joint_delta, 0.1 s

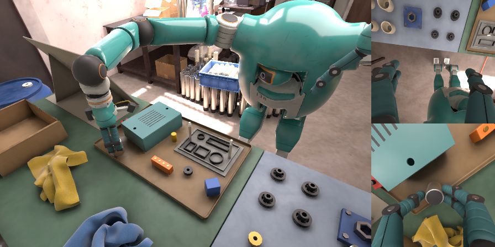R joints 111 72 -77 71 97 -89 -24, 619 -356 48, 0 -1 -100, 67 74 -1, 33, tips 0 -25 145, 12 25 146, -12 25 146. L joints 136 78 -66 117 -57 105 -14, 394 180 241, 0 0 -100, 0 -100 0, 126, tips 0 75 145, 12 -74 147, -12 -74 147. Torso joints 349. Base. Camera 873 73 477, -64 -43 -64, -52 85 -5

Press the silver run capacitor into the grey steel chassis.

R500500500500500500500492t500503500i500495500m500498500 B500500500
